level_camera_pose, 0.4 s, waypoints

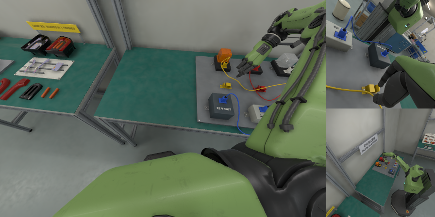R 385 386 418, -20 98 8, -67 -7 -74, 9, tips 15 30 125, 15 64 125, 7 44 74, -10 40 66. Base. Camera 469, 0 87 49, 100 0 0
R596597355480598508433493426009t500500500i500500500m500500500r500500500 B500500500

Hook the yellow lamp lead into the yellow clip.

R596606354475596516439498421009
